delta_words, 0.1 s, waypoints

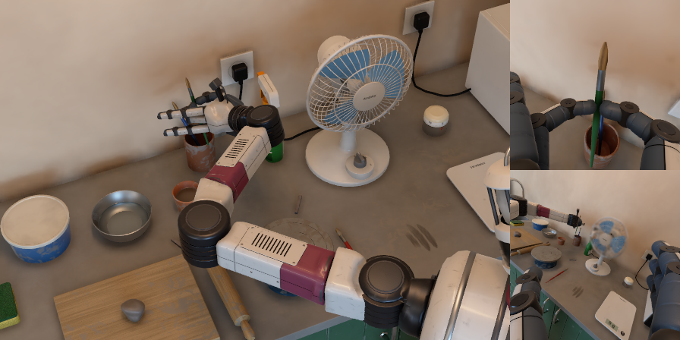R 576 1058 966, -79 7 61, 55 -37 75, 126, tips 0 -75 145, 23 74 147, 0 74 147, -23 74 147. L -186 1242 1409, -72 26 64, 66 -1 75, 3, tips 0 14 128, 23 -90 139, 0 -6 131, -23 -90 139. Camera 1469, -2 72 69, 100 3 0

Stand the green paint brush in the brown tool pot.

R right 0 tipaway 0 L left 23 up 4 away 31 tipaway 4 ccw 2 tipleft 5 close 3t500497498i500499500m500505498r500499500
